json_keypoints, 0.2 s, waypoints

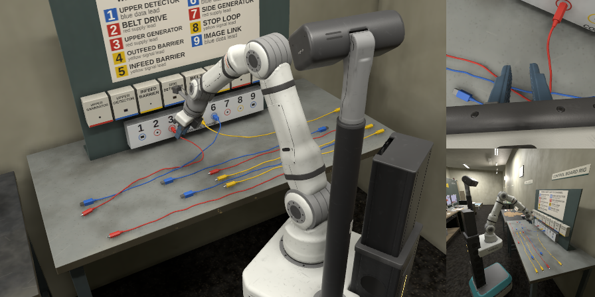R 635 -134 117, 50 2 -86, 4 -100 0, 24. Base. Camera -336 871 936, 52 -66 -54, -81 -59 -6
{"arm": {"points": [574.3, -136.9, 221.1, 633.8, -112.5, 117.4, 635.5, -156.4, 117.3]}, "base": [0.0, 0.0, 0.000]}

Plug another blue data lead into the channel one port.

{"arm": {"points": [562.4, -131.3, 217.8, 616.7, -96.9, 114.2, 626.0, -139.8, 114.1]}, "base": [-0.2, 0.0, 0.000]}
